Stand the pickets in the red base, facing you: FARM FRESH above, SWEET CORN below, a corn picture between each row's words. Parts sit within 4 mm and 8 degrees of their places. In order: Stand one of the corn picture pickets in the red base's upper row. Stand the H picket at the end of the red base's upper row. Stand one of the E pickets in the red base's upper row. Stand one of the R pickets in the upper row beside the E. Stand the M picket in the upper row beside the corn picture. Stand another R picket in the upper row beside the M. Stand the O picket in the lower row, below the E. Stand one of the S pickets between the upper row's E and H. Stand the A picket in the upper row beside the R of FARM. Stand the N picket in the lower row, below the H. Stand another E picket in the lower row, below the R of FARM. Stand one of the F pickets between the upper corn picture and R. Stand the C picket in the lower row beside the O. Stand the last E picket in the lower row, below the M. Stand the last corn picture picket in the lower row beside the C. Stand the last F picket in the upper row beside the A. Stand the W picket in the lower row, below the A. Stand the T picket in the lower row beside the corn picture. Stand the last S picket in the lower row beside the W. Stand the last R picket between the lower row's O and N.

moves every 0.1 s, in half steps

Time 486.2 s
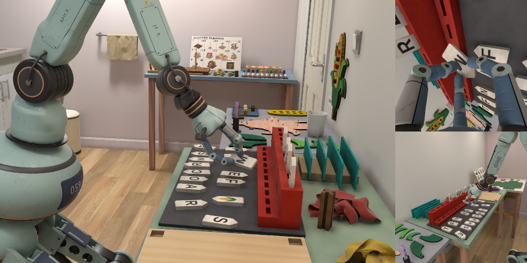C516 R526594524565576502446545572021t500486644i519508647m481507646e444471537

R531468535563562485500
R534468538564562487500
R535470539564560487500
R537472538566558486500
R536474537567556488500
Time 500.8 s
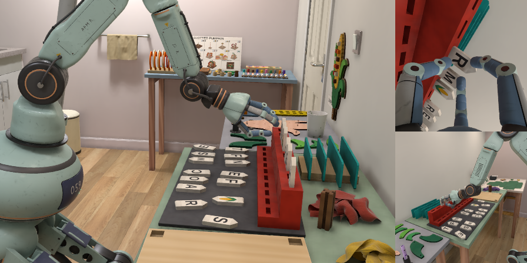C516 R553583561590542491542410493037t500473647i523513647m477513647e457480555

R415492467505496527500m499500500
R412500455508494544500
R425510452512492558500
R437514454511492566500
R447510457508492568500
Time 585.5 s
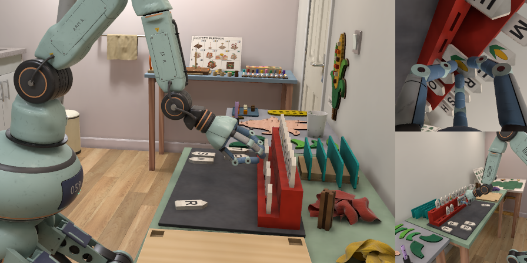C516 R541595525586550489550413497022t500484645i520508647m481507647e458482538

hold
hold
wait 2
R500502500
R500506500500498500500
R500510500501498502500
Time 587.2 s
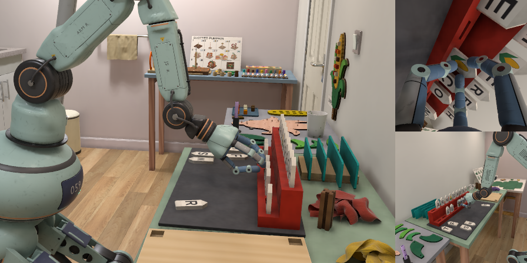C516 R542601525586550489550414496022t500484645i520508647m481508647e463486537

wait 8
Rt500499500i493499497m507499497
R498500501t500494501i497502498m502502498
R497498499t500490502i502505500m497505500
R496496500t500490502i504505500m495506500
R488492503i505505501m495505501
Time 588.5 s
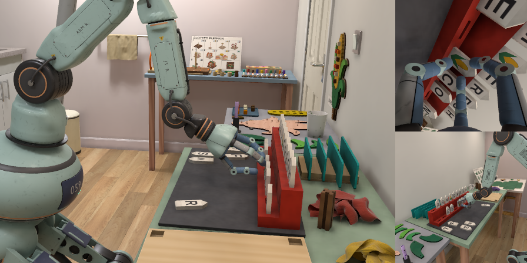C516 R541600525586550489550414496035t500474646i522512646m478512646e462485537

R479486508i503502500m497502500
R470478527501496506500
R468474547505494516500
R474482562506492529500
R488490566509490542500
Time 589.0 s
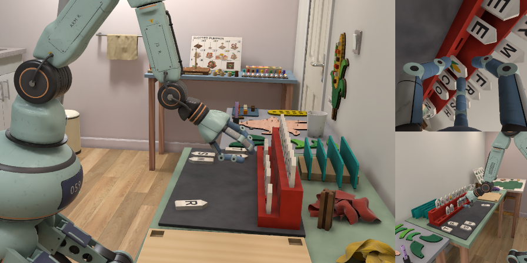C516 R534596537577563495563423496039t500473647i524514646m476514646e453477542

R498492562508490549500
R503492556506492552500
R504490554505494555500
R502490555503496556500
R501494560501496560500
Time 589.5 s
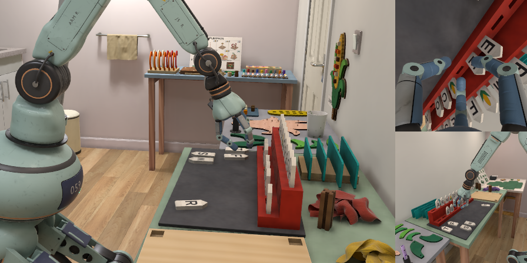C516 R533594552537593502593463497039t500473647i524514646m476514646e448473547

R502498566499494561500
R508506575499496564500
R510514583497496565500
R509522581497496565500
R506526573498496562500
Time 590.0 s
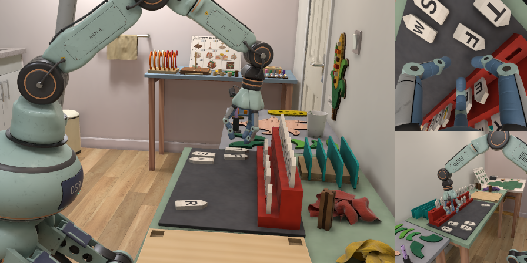C516 R534597573479598500598521502039t500473647i524514646m476514646e468491556

R504528558499498552500
R503530540499498538500
R501530521499500522500
R500526507499500510500
R500514500
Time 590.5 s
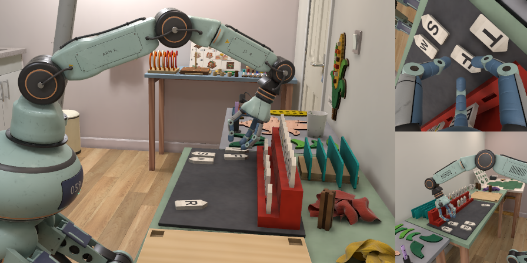C516 R534603581456590498590544502039t500473647i524514646m476514646e482516563

hold
R500502500
hold
R500504500
R500518500
R502532499503500501500
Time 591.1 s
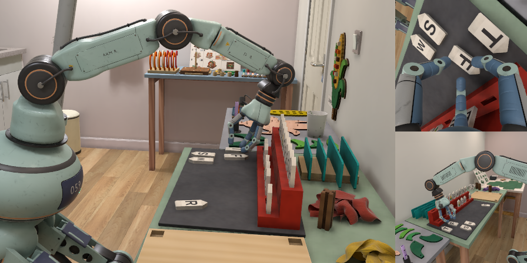C516 R534606581456590498590544503039t500473647i524514646m476514646e482517563

R502530499
R500520500
R498512501
R501508502
hold
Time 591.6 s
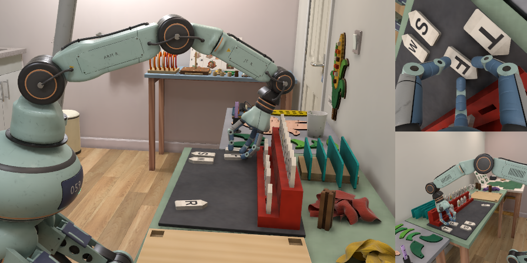C516 R534611581455589499589545503039t500473647i524514646m476514646e484520563

R500502500
hold
hold
R502498499t500506500i496497500m505498500
R504498500t500511500i490494500m510495500
Rt500506500i493496500m507496500
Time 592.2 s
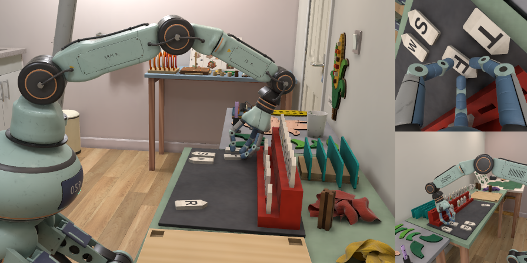C516 R534610581455590499589545503027t500480647i520511647m481511647e484520563

Rt500504498i495497498m505497498
Rt500505497i492497496m508496496
Ri492497496
hold
Rt500501500
hold
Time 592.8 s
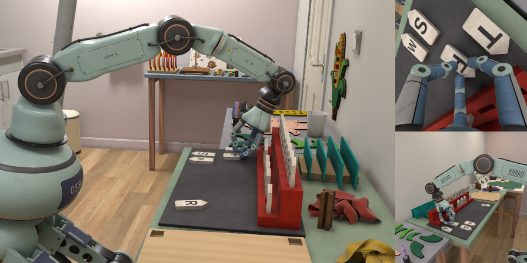C516 R534610581455590499589545503022t500486644i520508646m481508646e484521563

R500492500
R498476501499500498500
R502458503496502489500
R509440507490504471500
R515434510482506450500
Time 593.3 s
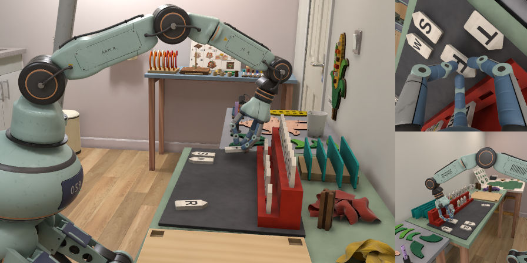C516 R536602581465594496594535500022t500486644i520508646m481508646e479510564

R521436511475508431500
R525442511474508422500
R525446511480506421500
R526454512485502425500
R525464511491500435500
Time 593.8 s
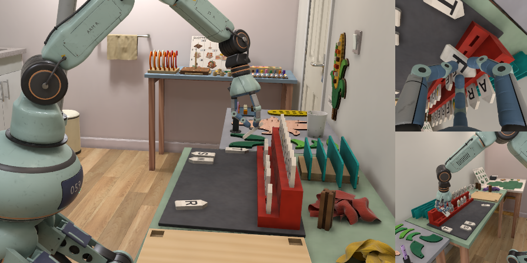C516 R544587583531593478594467493022t500486644i520508646m481508646e458483566

R525470511497498444500
R523474507499496452500
R522478505501494455500
R522478505503494458500
R524480504504494460500
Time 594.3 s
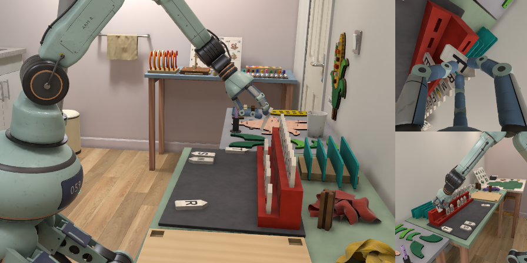C516 R551580585569569479570429496022t500486644i520508646m481508646e452478565

R525486503505492457500
R526494501507492461500
R527502502508490467500
R526506501506492475500
R521510499503494486500
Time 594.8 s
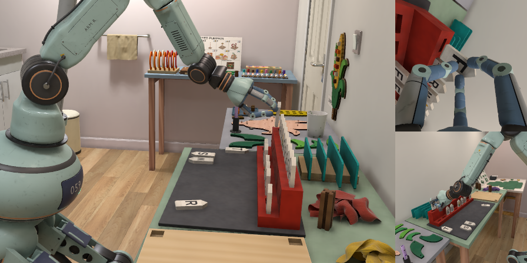C516 R559578586588545488545411496022t500486644i520508646m481508646e456481566

R513506499501496495500
R506502499501498497500
R502500499
hold
hold
hold
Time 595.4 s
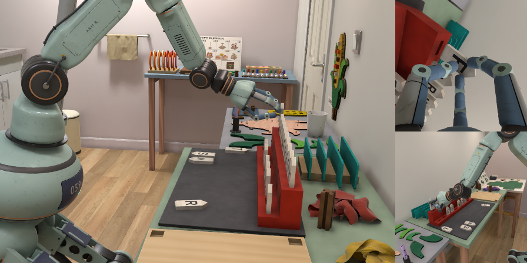C516 R561579586590543490542410496022t500486644i520508646m481508646e458483566

R500502500500502500500
R502506499
R501510497499502498500
R499512498
R500512500
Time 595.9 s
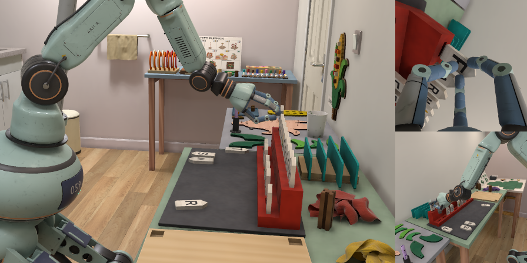C516 R561581585590542489542409495022t500486644i520508646m481508646e459484567

R500512500
R500512500
R500510500
R500510500
R500512500
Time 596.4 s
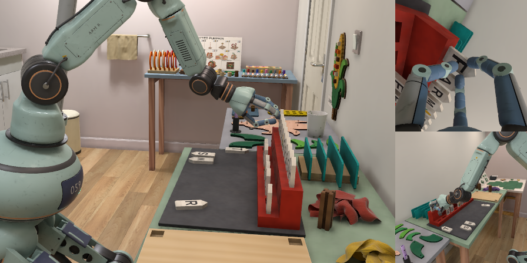C516 R561584586590542489542409495022t500486644i520508646m481508646e461486567

hold
R500502500
hold
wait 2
Rt500499500i493499497m507499497
R497500499t500495501i497501499m503501499
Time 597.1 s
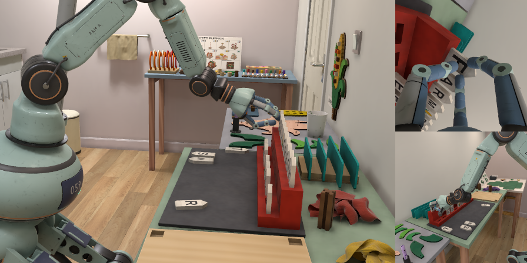C516 R561585586590542489542409495022t500486644i520508646m481508646e461486568

R496498500t500489502i502504500m498504500
R494498501t500488502i504505500m496506500
R485494502498500501500m495506500
R471488501494498501500i503502501m497503501
R447486497478486506500t500499500
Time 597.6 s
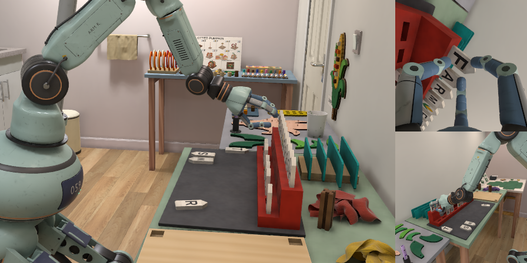C516 R557583586590542489542409498038t500473647i523513646m477514646e459484567

R429488491461472512500
R432494487445458517500
R441502487432450520500
R447508485428446520500
R447510485430446519500
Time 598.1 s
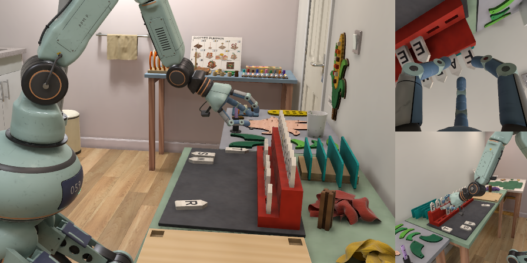C516 R539583583585552499543432559039t500473646i524514647m476514647e448474561

R446510484430444519500
R445512482430444519500
R445514482431444518500
R445518482433440517500
R446520484435438516500
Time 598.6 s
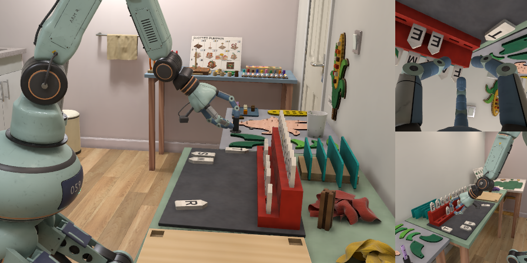C516 R524587578574567504503491600039t500473646i524514647m476514647e440468556

R448522482435438516500
R450522483437438515500
R455522483437434515500
R457522484438432514500
R461524486440430513500
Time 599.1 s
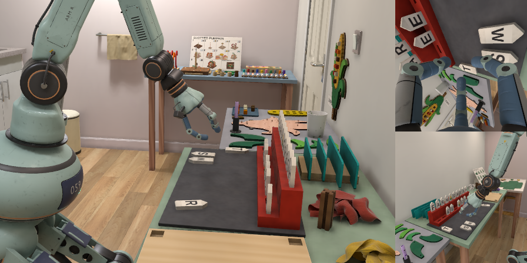C516 R510593574562578502445542572039t500473646i524514647m476514647e436466553

R465526488443430513500
R469526488447434513500
R476526491458446511500
R481528492467458508500
R491526496480476505500
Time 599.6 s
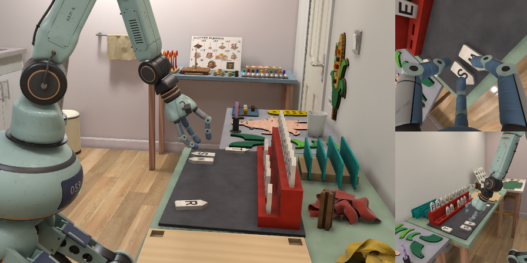C516 R502600571553585499416553510039t500473646i524514647m476514647e438467554

R495522499490490503500
R497514499497498502500
hold
hold
hold
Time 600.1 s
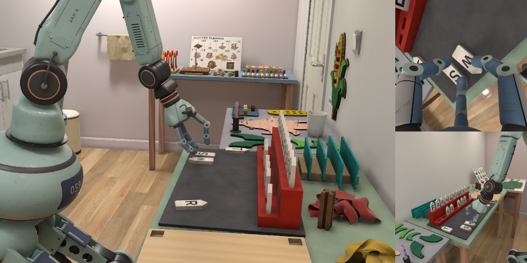C516 R501603570552586497415552504039t500473646i524514647m476514647e441469555

R502516499501502502500
R501532497501504502500
R501530497
R500518500500502500500
R500512500
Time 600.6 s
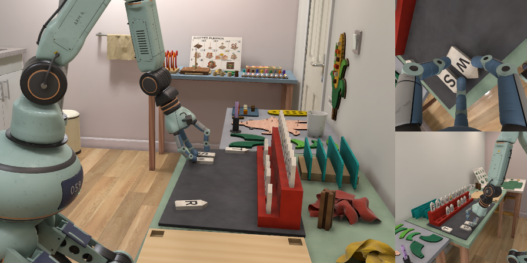C516 R501609570551586496414551507039t500473646i524514647m476514647e446472557

R500508500
R500504500
hold
hold
R498502501t500512500i490494499m510494499
R496502500t500503499i495497498m505497498
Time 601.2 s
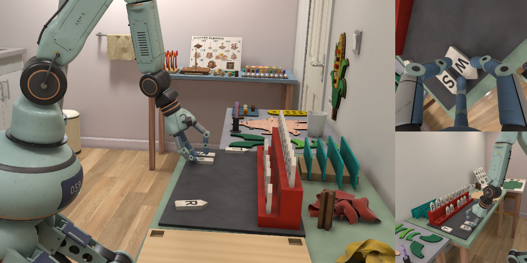C516 R501610570551586496414551507030t500478647i521511647m480512647e447473558

Rt500503500i496498500m504497500
Rt500505500i495498500m505498500
Rt500504500i500501500m500501500
Rt500505500
Rt500501499i495499498m505498498
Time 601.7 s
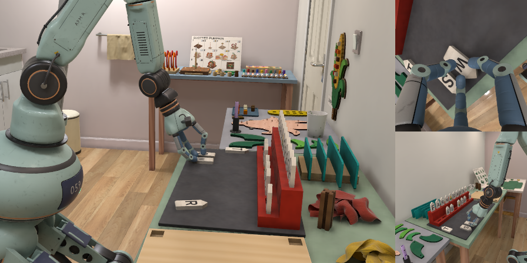C516 R501610570551586496414551507025t500483646i520510646m481510646e447473558

Rt500504498i490496497m510495497
Ri490495497m510495497
R503492501i490496496m510496496
R503476501502500499500
R510466501511510496500
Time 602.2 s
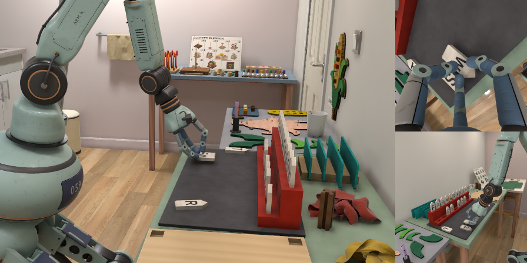C516 R501607570552586497415552508021t500486644i519507647m481507647e445471557

R522464501524528490500
R531466505536546490500
R535468507547560488500
R536472506554568489500
R535480504554570489500
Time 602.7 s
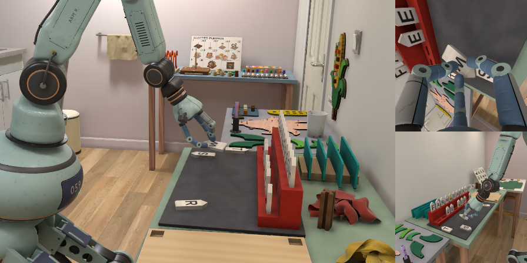C516 R510598572560580501440544567021t500486644i519507647m481507647e440469554

R538484505556568488500
R541488506558568488500
R543488505560566487500
R545488506562564486500
R545492506562562486500
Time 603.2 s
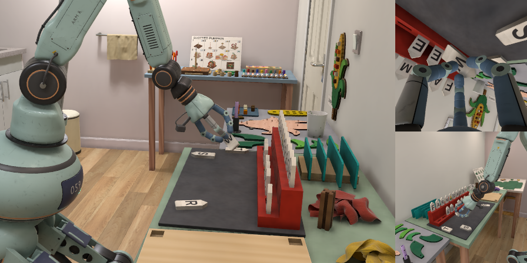C516 R522595573570571503498498600021t500486644i519507647m481507647e444471555

R546492507563562485500
R545494506565562484500
R544496507565560484500
R543498505568558485500
R542498503570558484500
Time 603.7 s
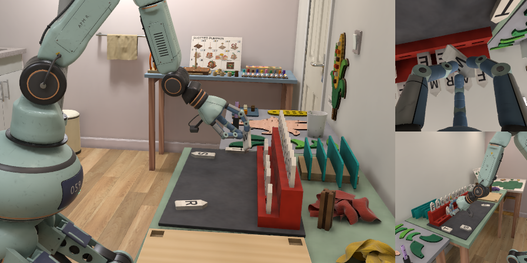C516 R535593574580559499545440566021t500486644i519507647m481507647e452476558

R539500502570558484500
R537502503567556483500
R536504502561550485500
R533506501553542487500
R529506501538528489500
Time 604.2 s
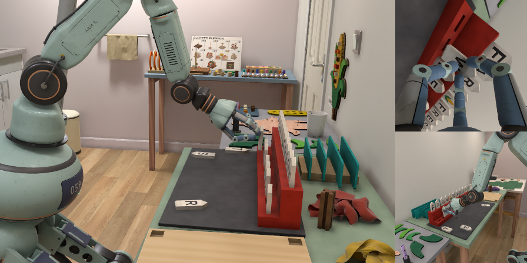C516 R545594575586551491551414500021t500486644i519507647m481507647e459483562

R523508500519514493500
R515508498
R506504499502502499500
hold
hold
hold
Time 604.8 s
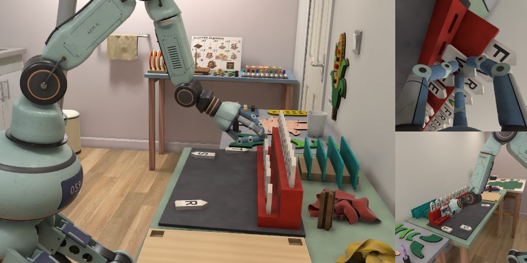C516 R548595575587549490549413493021t500486644i519507647m481507647e461485563

hold
R500502500
R500506500497498499500
R502510499495498499500
R500512500
R500512500
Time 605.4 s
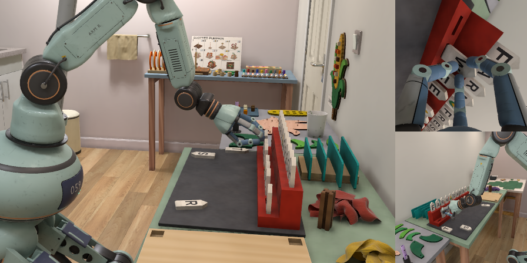C516 R548598575587548490548412496021t500486644i519507647m481507647e463487564

R500510500
R500510500
R500512500
R500512500
R500508500
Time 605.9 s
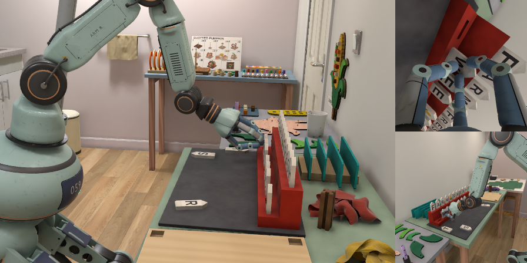C516 R548601575587548490548412496021t500486644i519507647m481507647e465489565

hold
R500502500
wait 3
R500500500t500499500i491499497m509499497
R498500501t500495501i496501498m504501498
R498498501t500489502i502505500m498505500
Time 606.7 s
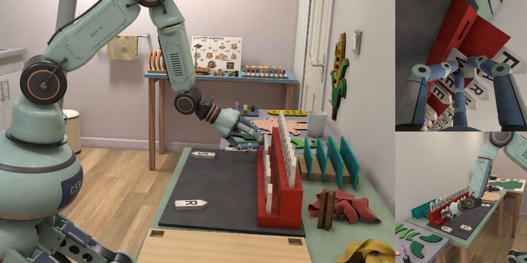C516 R548601575587548490548412496021t500486644i519507647m481507647e465489565

R496496500t500488502i504506500m496506500
R487492501i505506500m495506500
R477486504499502503500i503503500
R472478512496506509500m498501500
R472472519493510516500
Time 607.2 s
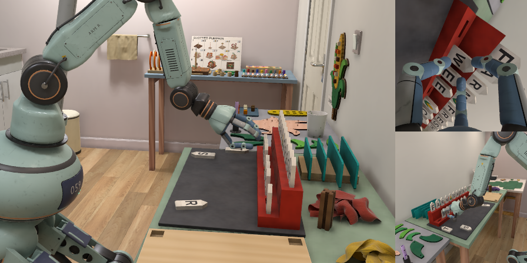C516 R543598576585551487550414496039t500473647i523514646m476514647e461485565

R475478524491514528500
R481486523493514535500
R488492523497512537500
R492494521498510536500
R495494522500508535500
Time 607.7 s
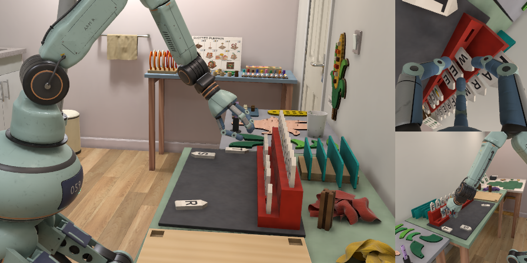C516 R538594582565572476573432493039t500473647i523514646m476514647e454479567

R496496521502508534500
R497498523503508536500
R497500523502506538500
R498504524506504545500
R500506523510504552500
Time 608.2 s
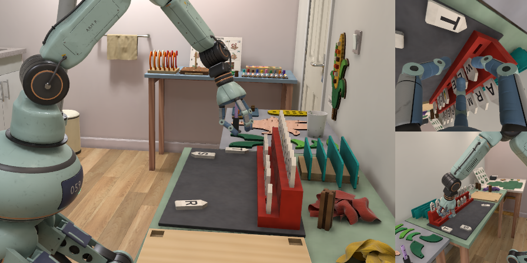C516 R536594588534591475592462487039t500473647i523514646m476514647e457482569

R505508525515502561500
R505512527523500570500
R505518525532498572500
R504524519535496570500
R503528512527496556500
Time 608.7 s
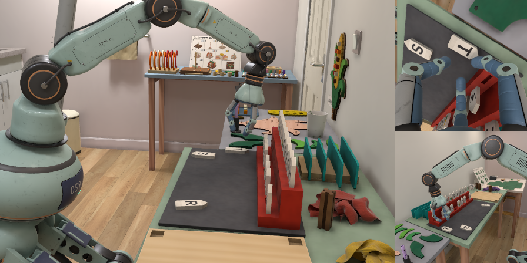C516 R536598596474596497596526487039t500473647i523514646m476514647e476506570

R500528507518498538500
R498526504511498522500
R500522500503500510500
R500514500
hold
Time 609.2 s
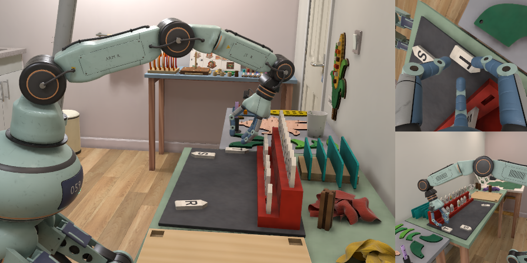C516 R536603597456590505589544491039t500473647i523514646m476514647e483523570

hold
hold
R499518498500498500500
R499534498500496500500
R500532500
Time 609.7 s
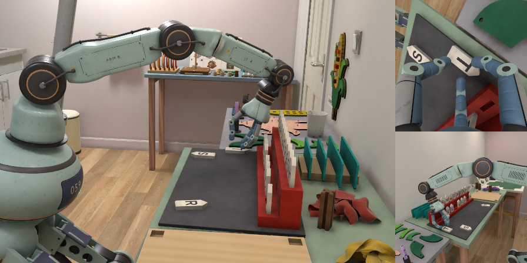C516 R536608597456590504589545492039t500473647i523514646m476514647e484524570

R502520499
R502512499
R500508500
hold
R500502500
hold
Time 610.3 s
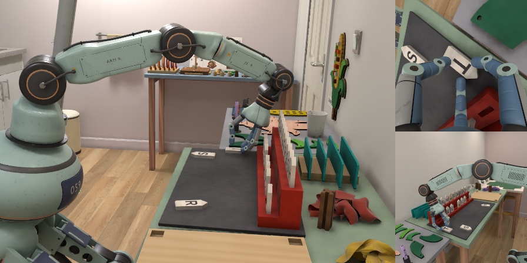C516 R536610597456590504589544492039t500473647i523514646m476514647e484527570

hold
R502500499t500506500i495497500m505497500
R503500501t500503500i499499500m502499500
R503500501t500505498i494496498m506497498
Rt500505500i496497500m505498500
Rm504498500
